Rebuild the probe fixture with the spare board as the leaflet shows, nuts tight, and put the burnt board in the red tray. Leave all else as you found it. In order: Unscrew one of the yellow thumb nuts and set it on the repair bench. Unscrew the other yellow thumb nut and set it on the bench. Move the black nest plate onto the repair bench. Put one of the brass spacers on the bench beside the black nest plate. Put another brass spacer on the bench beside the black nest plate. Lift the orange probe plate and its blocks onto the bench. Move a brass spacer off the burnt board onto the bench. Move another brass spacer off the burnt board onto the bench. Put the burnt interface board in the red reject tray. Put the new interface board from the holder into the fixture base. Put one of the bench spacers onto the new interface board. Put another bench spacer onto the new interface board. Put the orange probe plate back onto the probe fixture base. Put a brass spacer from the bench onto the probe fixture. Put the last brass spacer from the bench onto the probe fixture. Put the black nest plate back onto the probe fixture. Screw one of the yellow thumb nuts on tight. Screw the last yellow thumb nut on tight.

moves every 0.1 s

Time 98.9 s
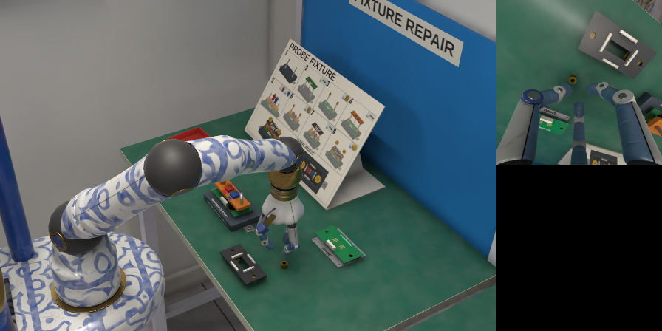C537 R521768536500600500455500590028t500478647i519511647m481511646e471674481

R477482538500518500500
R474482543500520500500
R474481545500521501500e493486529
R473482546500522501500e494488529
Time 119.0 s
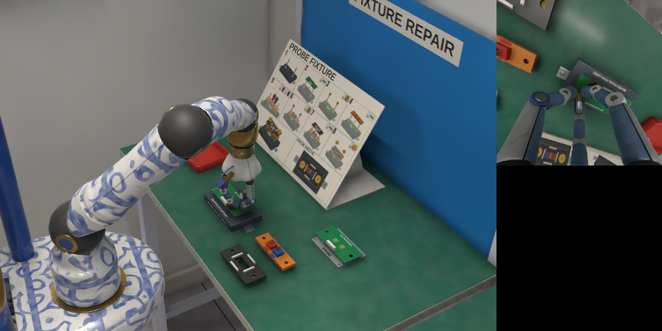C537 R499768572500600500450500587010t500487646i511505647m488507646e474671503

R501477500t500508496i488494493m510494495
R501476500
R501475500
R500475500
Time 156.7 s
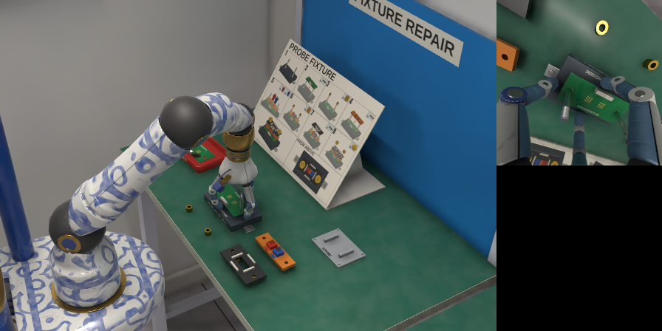C537 R497774576500600500450500586073t500456646i539522647m461523647e474671509

R499489500
R499480500
R500472500
R500469500
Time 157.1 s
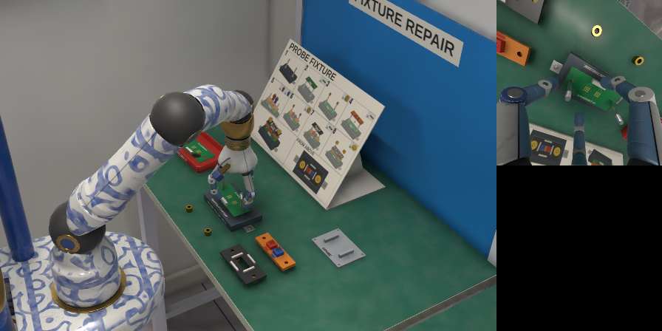C537 R497764576500600500450500586073t500456646i539522647m461523647e471668507

R500470500
R501477500
R500485500
R500493500
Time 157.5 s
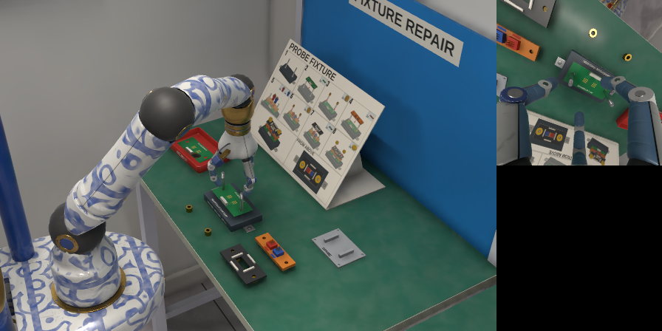C537 R497755576500600500450500586073t500456646i539522647m461523647e466664506

hold
hold
R500500500
R499499500t500503500i497499500m502498500
R495499501t500508500i493496500m507496500
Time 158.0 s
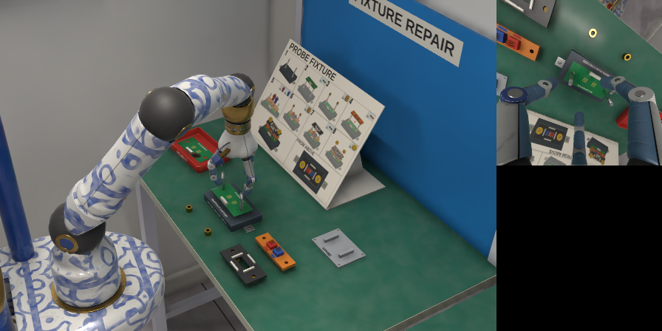C537 R497755576500600500450500586073t500456646i539522647m461522647e466664506

R490501502t500512500i489494500m510494500
R480505503t500512500i489494500m511494500
R471509505t500512500i489494500m511494500e493495503
R462514507t500511500i489494500m511494500e493494506
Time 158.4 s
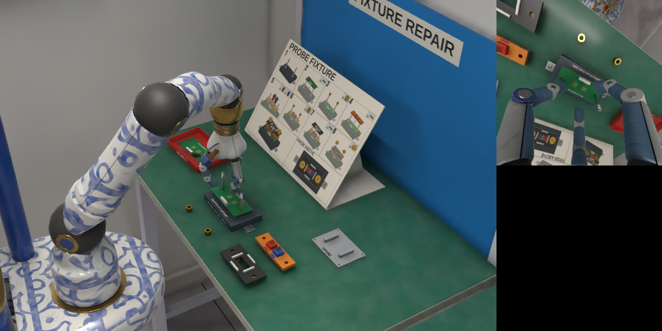C537 R488757577500600500450500586046t500470646i527516647m472516647e463662507

R457519508t500503500i496497499m504498499
R458519507t500509497i487492495m513492495
R463517506t500503500i497498500m503498500
R472520505t500507498i492495497m508495497
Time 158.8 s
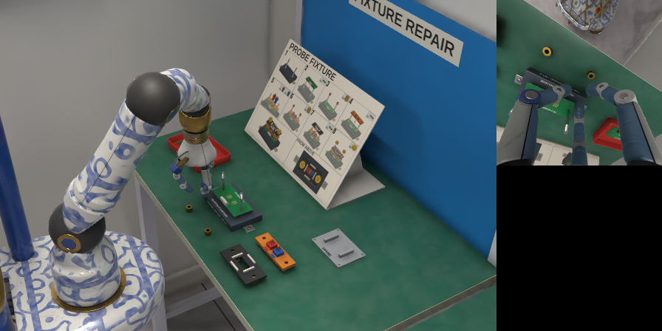C537 R471765580501600500450500586023t500479645i516509644m483510644e460660512

R482522503t500498502i503502502m497502502
R491519501t500503499i495498498m504498498
R497513500t500497501i504502502m497502502
R500507500
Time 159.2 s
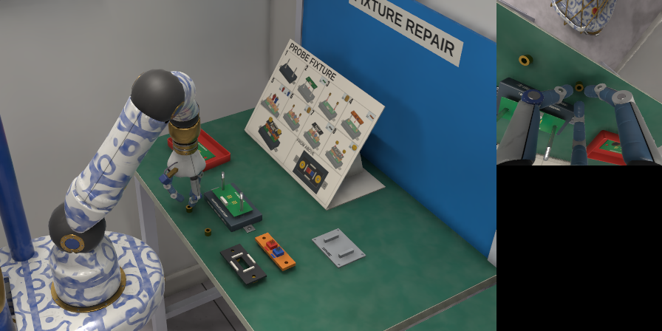C537 R465773581500600500450500586021t500480645i515509645m484509645e462661517

R500502500i504502502
Rt500499501
hold
hold
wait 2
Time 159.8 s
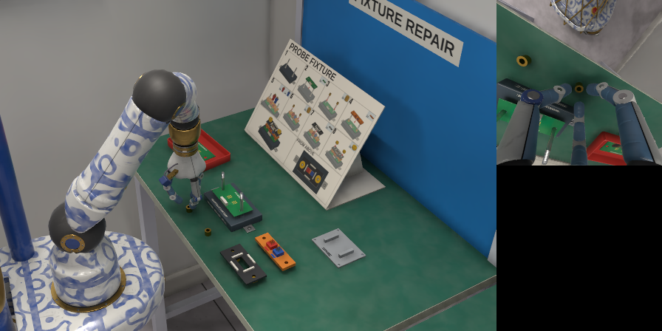C537 R465774581500600500450500586027t500478647i519511647m481511646e462662517

R500506500
R500512500
R501514501
R500512501
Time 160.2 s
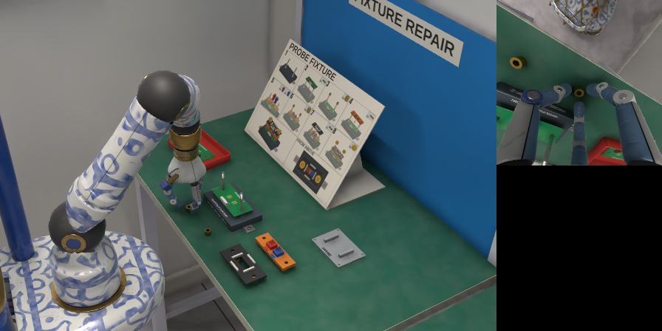C537 R466778582500600500450500586027t500478647i519511647m481511646e464663519

R500507500
hold
hold
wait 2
Rt500505500i496498500m504498500
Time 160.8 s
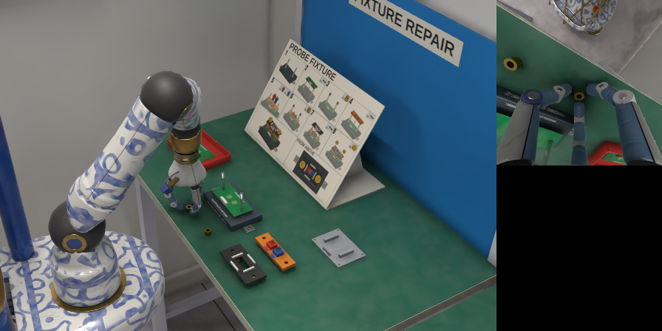C537 R466780582500600500450500586027t500478647i519511647m481511646e465664520

hold
Rt500505500i495498500m504498500
Rt500505500i495497500m504498500
Rt500505500i495497500m504498500
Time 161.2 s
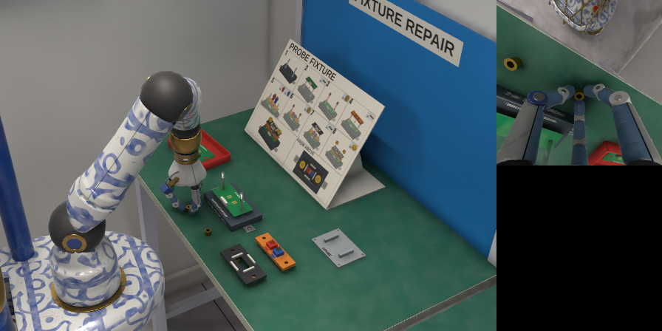C537 R466780582500600500450500586016t500485647i514508647m486508646e465664520

Rt500505500i495497500m504497500
Ri497498500m504497500
Rt500503499i496498498m503498499
Rt500506497i492495495m507496496
Rt500508495i489494493m509495494
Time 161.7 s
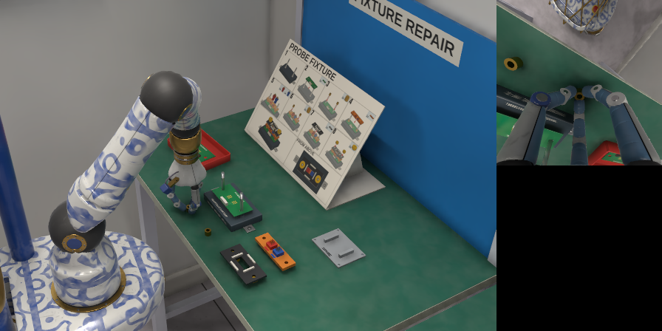C537 R466780582500600500450500586011t500487647i512507647m488507647e465664520

R500497500i490494494
R500492500
R500484500m509495495
R500476500t500507497e491493488
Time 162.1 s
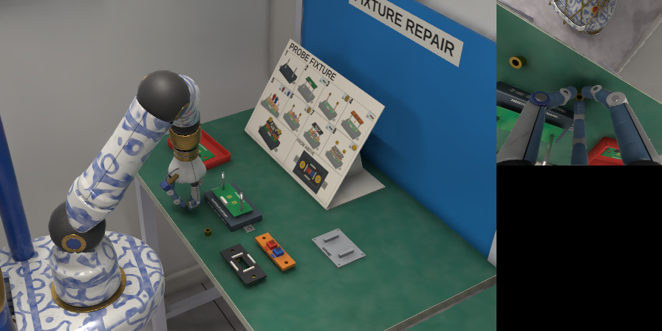C537 R466776582500600501450500586010t500487646i511506646m488507646e463662518

R501471500t500508497m510495495
R502469501t500508496i489494494m511494494
R508471504
R516475508
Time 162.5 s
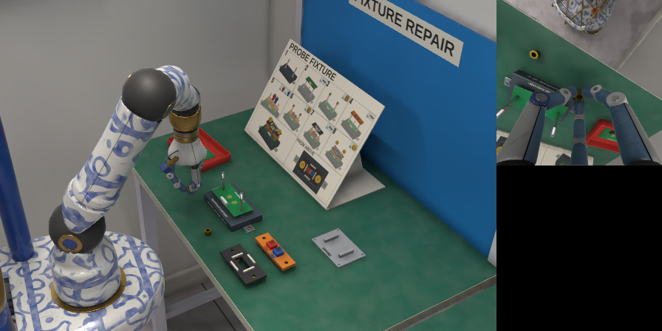C537 R467763582500600501450500586010t500487646i511506646m488507646e458659513

R526478514
R534479518
R535482518
R530488515
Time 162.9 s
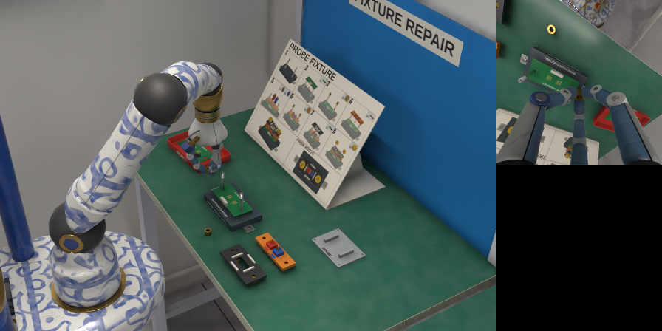C537 R480754589499600500450499586010t500487646i511506646m488507646e464663515

R522494512
R513500507
R506502503
hold
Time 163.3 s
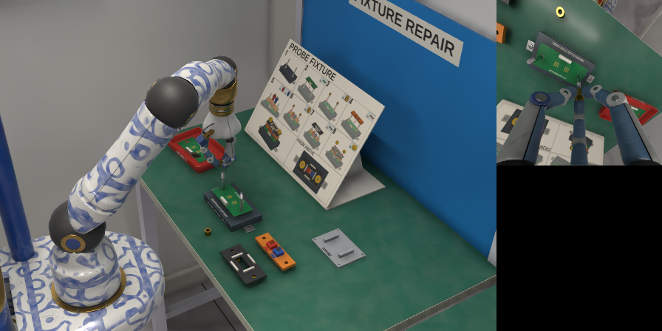C537 R487753593500600500450500586010t500487646i511506646m488507646e467666518

hold
R500500500
hold
hold
R500505499
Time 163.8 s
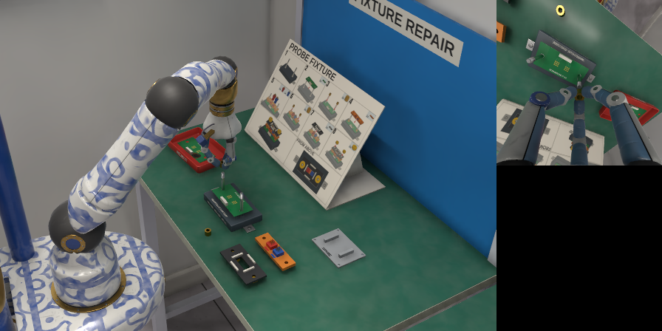C537 R487754593500600500450500586010t500487646i511506646m488507646e467666518

R500510499
R500512500e507506501
R499512500
R499512500
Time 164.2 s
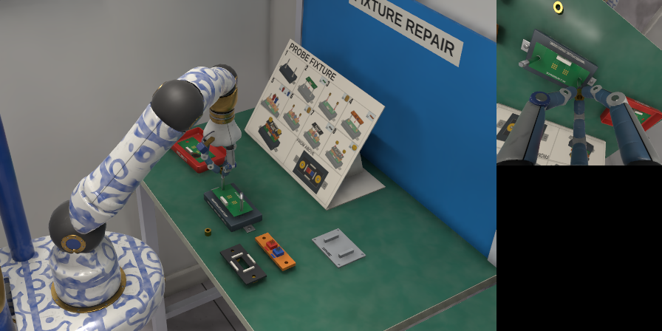C537 R487759593500600500450500586010t500487646i511506646m488507646e470668518

R500511500
R500509500
R500507499
hold
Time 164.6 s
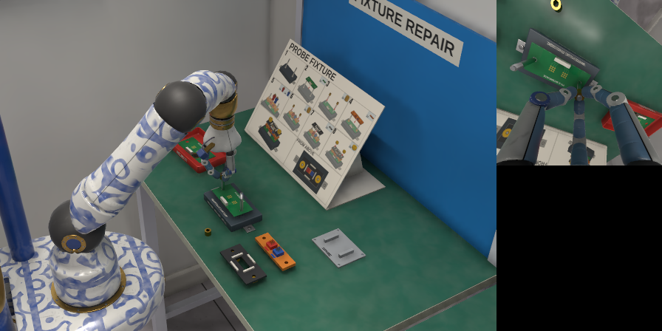C537 R487763593500600500450500586010t500487646i511506646m488507646e471669519

hold
hold
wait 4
R500505500
R500511500
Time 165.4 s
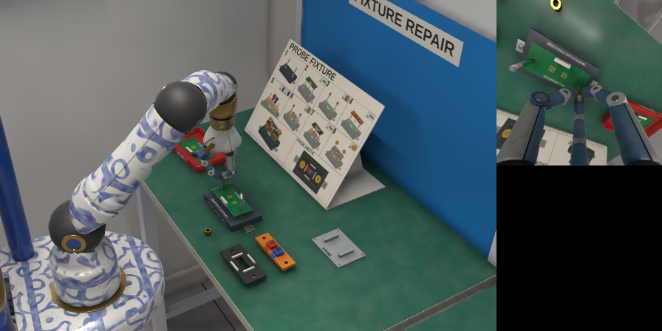C537 R487764592500600500450500586010t500487646i511506646m488507646e471669519

R500515500
R500516500
R500514500
R499511500
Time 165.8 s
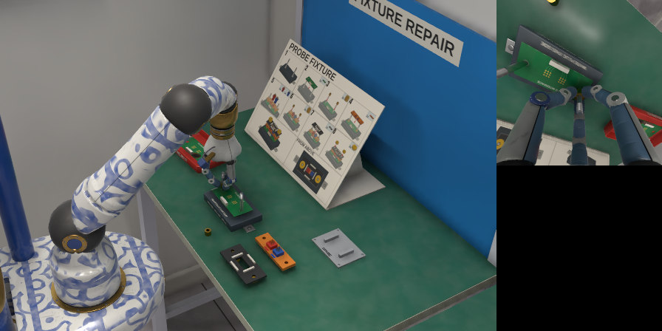C537 R487770593500600500450500586010t500487646i511506646m488507646e473671521

R499506500
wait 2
Rt500504498i494497497m506497497
Rt500499500i499500500m501500500
Ri501500500m499500500
Rt500499500i501501500m499501500
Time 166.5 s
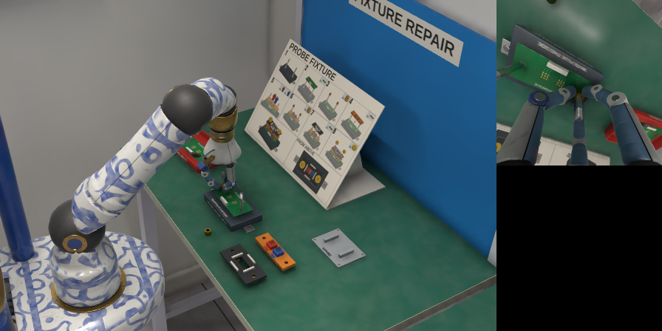C537 R487772593500600500450500586014t500485646i513507647m486508646e474672522

Rt500498500i502501500m498501500
Rt500497500i502502500m498502500
Rt500493500i507504500m494504500
Ri506503500m495503500
Rt500496500
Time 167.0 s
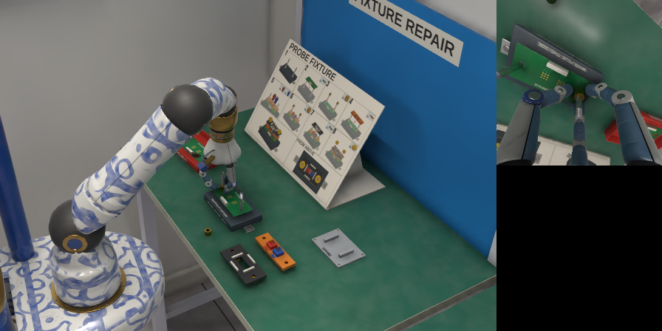C537 R487772593500600500450500586026t500479646i518510647m482511646e474672522

hold
hold
hold
R500496499
R500490499
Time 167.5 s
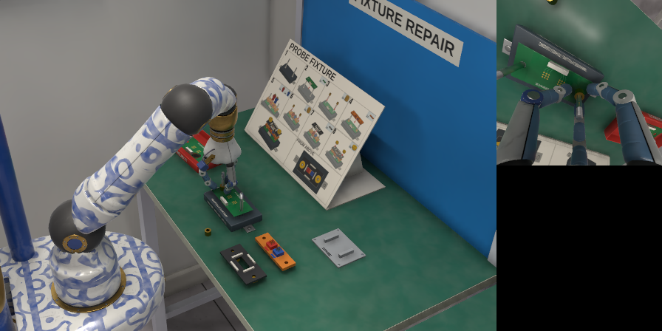C537 R487771593500600500450500586028t500478646i519511647m481511646e473672521

R500482500
R501473501
R500469498
R499471495e491491491
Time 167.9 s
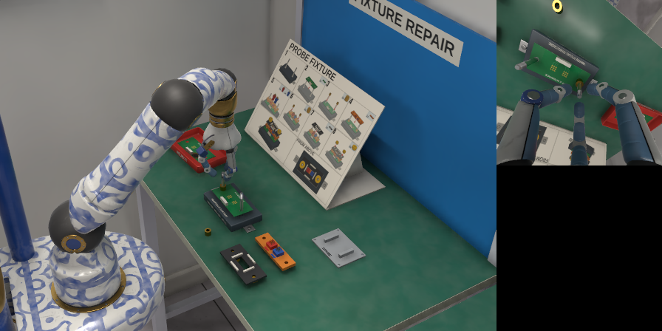C537 R487759592500600501450500586028t500478646i519511647m481511646e469668519

R497480488
R495491479
R491503468
R489514459
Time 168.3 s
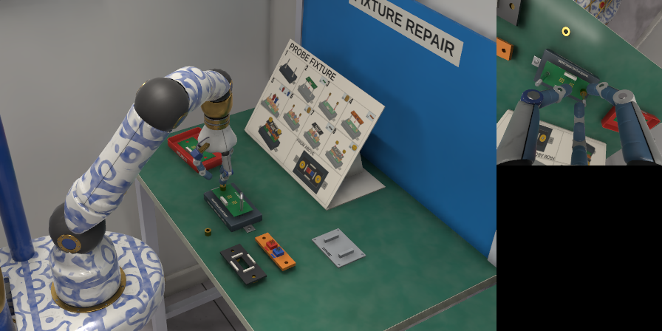C537 R484757581500600501450500586028t500478646i519511647m481511646e464662511

R489520455
R489522454e484491476
R489523461e489495481
R492523470
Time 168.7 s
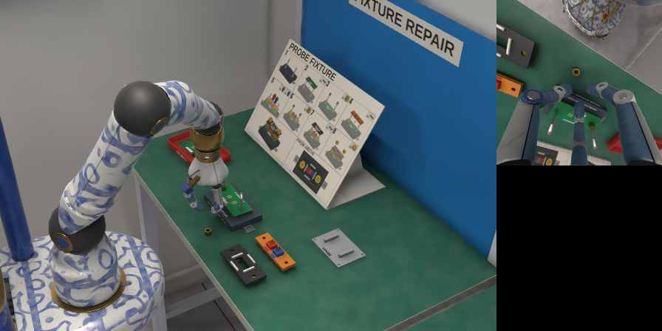C537 R479767563500600501450500586028t500478646i519511647m481511646e457658501

R495521481
R498517491
R499512498
hold
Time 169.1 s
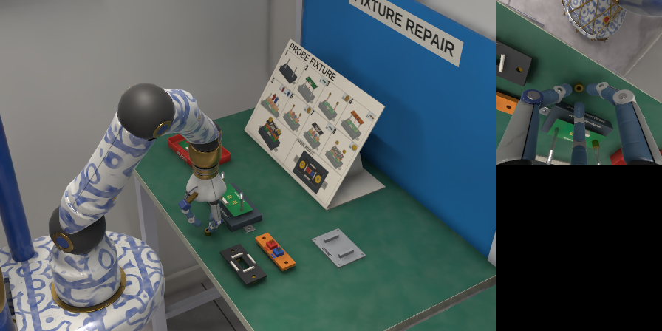C537 R479774559500600500449500586028t500478646i519511647m481511646e458659500

R500500500
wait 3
R500500500
hold
hold
R500506500
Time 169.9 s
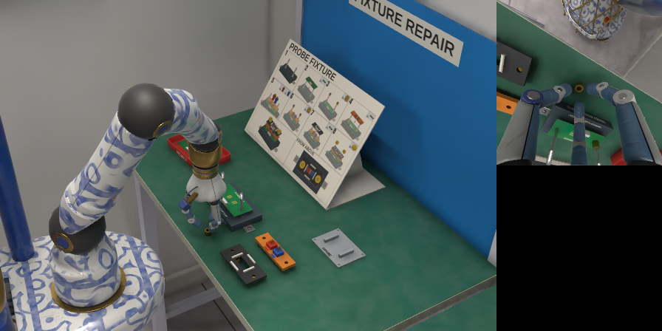C537 R479774559500600500450500586028t500478646i519511647m481511646e458659500

R500512500
R500514500500501500500
R500512500
R500507499
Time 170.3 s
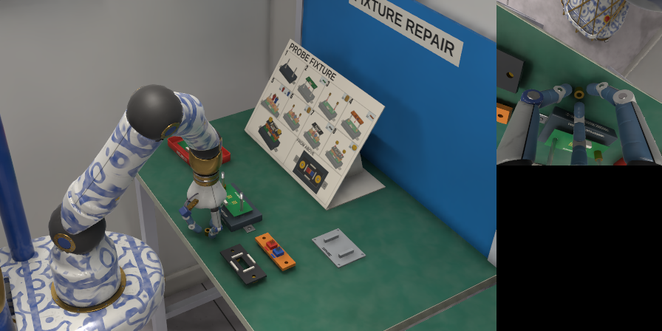C537 R479779559500600500450500587028t500478646i519511647m481511646e462661502

R500502500
R500500500
hold
Rt500503500i497499500m502499500
Rt500505500i495498500m504497500
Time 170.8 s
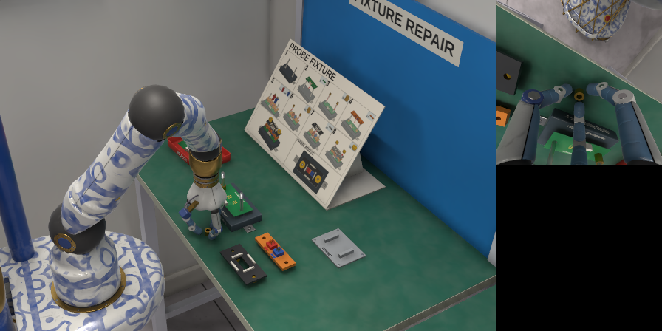C537 R479780559500600500450500587027t500479646i519511647m481511646e462661503

hold
Rt500505500i495497500m504497500
Rt500505500i495497500m504498500
Rt500505500i495497500m504498500
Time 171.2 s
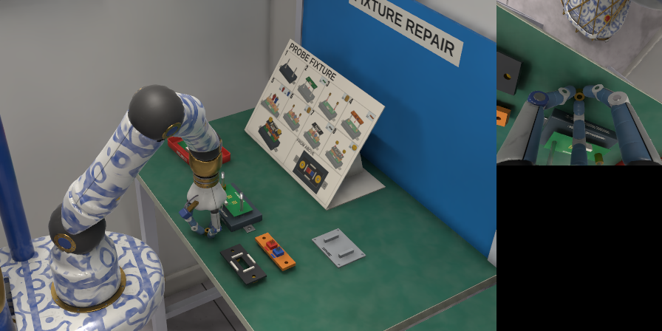C537 R479780559500600500450500587014t500486647i513508647m486508647e462661503

Rt500505500i495497500m505498500
Rt500501500i498499499m501499500
Rt500504498i494496496m505497497
Rt500507496i490494493m509495494
R500499500t500509495i488493493m512494493
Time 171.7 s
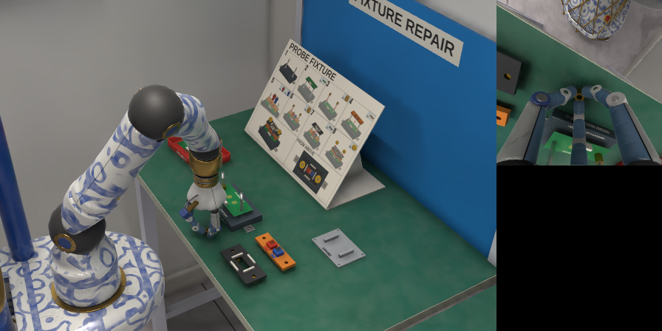C537 R479780559500600500450500587011t500487647i511506647m487507647e462661503

R500494500
R500488500m511494494
R500480500i489495494
R500473500m511493494
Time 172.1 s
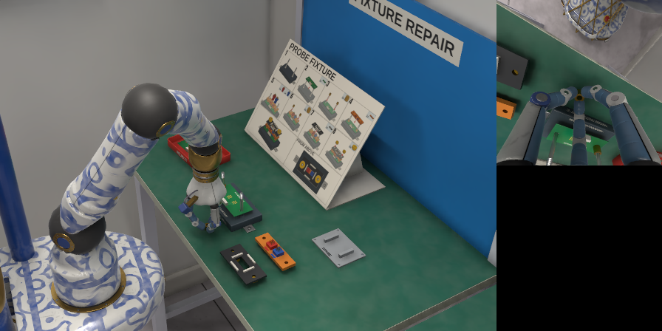C537 R479775559500600500450500587010t500488646i511506646m487507646e458659501

R501470501
R504470502e487495491
R512473507
R520476512
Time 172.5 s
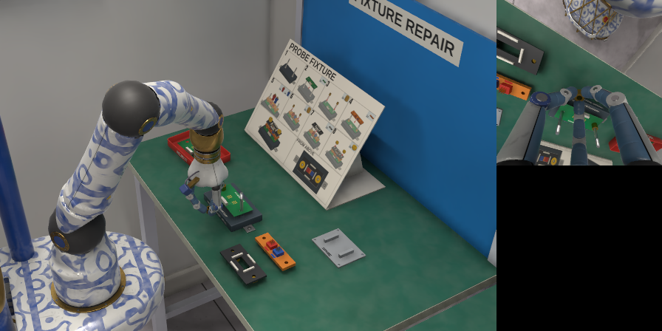C537 R480763560500600500450500587010t500488646i511506646m487507646e453657498

R529478518
R534480521
R532485520
R525491516
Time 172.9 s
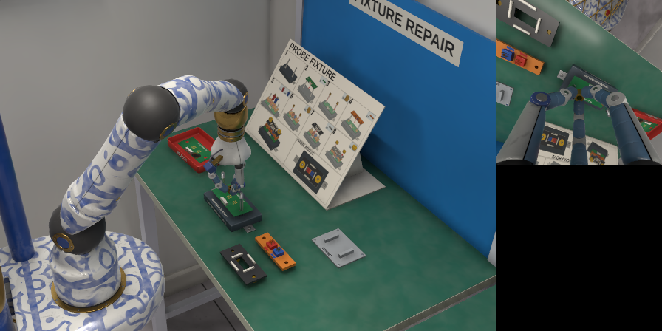C537 R494754569499600500450500587010t500488646i511506646m487507646e461661501

R517497510
R509502505t500506497i491496496m509494495
R504502502t500505497i492497496m508495495
R501501501i492497497m508495496
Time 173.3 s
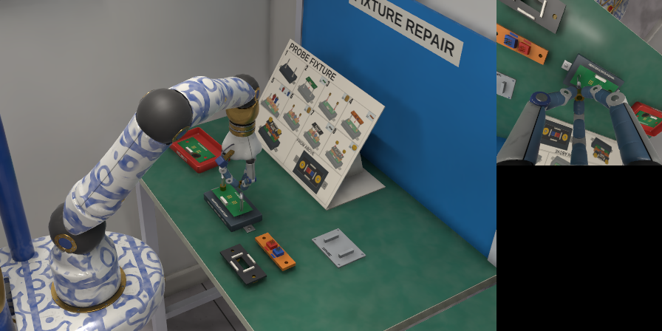C537 R499753572500600500450500587010t500488646i511506646m487507646e465664503

hold
Rt500505498
hold
hold
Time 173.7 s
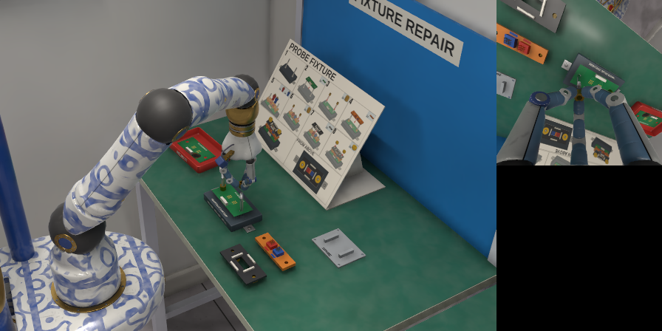C537 R499754572500600500450500587011t500487646i511506647m487507646e465664503

R499504499
R499509498500499500500
R499512499
R499513500
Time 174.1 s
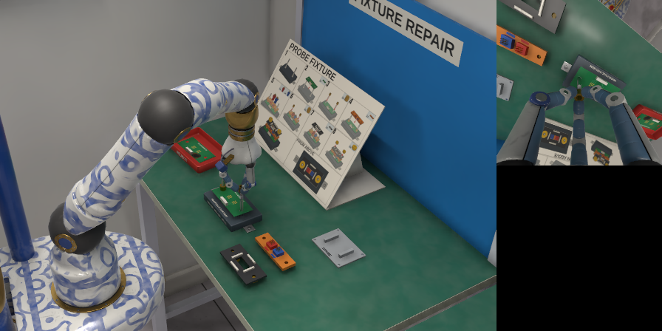C537 R499756571500600500450500586011t500487646i511506647m487507646e466664503

R500512500
R500511500
R500509500
R500507500
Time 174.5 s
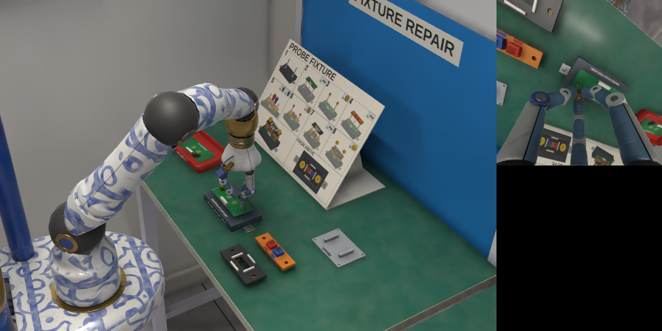C537 R499762572500600500450500586011t500487646i511506647m487507646e468666504

hold
hold
hold
hold
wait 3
